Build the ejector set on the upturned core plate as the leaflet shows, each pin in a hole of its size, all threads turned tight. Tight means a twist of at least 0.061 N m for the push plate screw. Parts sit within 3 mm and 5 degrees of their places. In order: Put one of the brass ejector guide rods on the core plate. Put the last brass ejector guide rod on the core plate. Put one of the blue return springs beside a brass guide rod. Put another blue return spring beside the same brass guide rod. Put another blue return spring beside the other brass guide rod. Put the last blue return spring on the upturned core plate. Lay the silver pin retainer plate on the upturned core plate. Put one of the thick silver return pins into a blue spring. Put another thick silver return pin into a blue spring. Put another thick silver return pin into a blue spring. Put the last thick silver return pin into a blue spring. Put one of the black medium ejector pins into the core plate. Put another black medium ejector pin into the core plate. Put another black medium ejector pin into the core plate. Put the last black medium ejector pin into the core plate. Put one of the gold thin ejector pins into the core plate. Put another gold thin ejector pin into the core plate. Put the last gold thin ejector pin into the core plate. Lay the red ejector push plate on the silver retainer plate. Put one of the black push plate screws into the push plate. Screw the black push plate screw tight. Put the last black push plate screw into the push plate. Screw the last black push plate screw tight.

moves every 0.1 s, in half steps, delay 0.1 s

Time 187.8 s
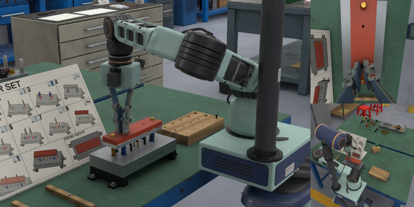C518 R476633587500600500587500451008e524567513

R498500500502602500500
R498500500502564500500
hold
hold
hold
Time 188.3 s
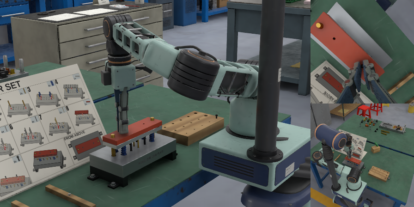C518 R476633587500600500535500406008e520576512

R498500500500450500510e508480502
R500500500500400500508e516462505
R500500500500382500500
R500500500500380500500e524446509
R500500500500382500500
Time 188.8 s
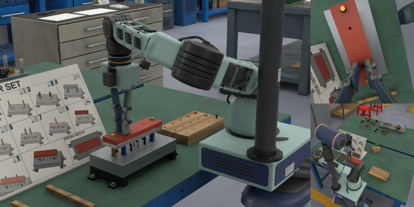C518 R476633587500600500587500452016e524566513

R500500500500384500500e521446517
R502500500500380498500
R500500500500380498500e523444523
R500500500500384500500
R500500500500384500500e525444529
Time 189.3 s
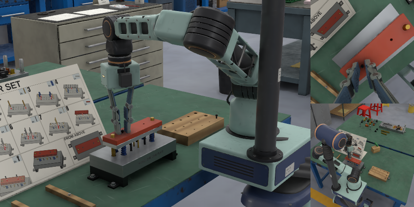C518 R476633587500600500581500558016e531550520

R500500500500382500500
R500498500500382500500e524444539
R502498500500382500500
R500500500500380500492e525444549
R500500500500382500500
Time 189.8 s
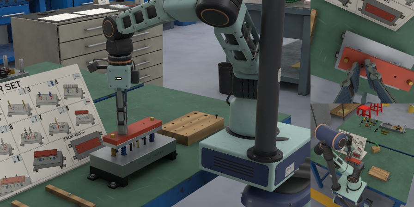C518 R476633587500600499483501599016e537534532

R498500500502400500500e516462539
R498498502502480500500e498504492
R500498500500572500500
R500498500500612500500e477558445
R500498500500620500500
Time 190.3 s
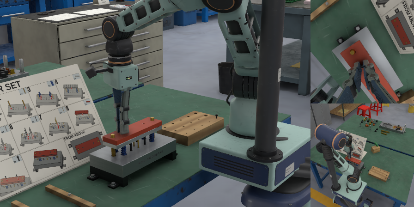C518 R476633587500600499467501594008e536536529

R498498500502620500500e473566449
R498498502502618500500
R500498502502618500500e474562461
R500498502502620502500
R500498502502618502500e477562471
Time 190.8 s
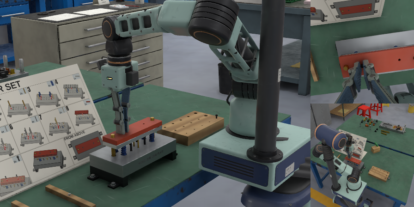C518 R476633586500600500571500570008e530553518

R500498502500620500500
R500498502500618500500e475560481
R500500502502618500500
R500500502502618500500e479556487
R500500502500618500500
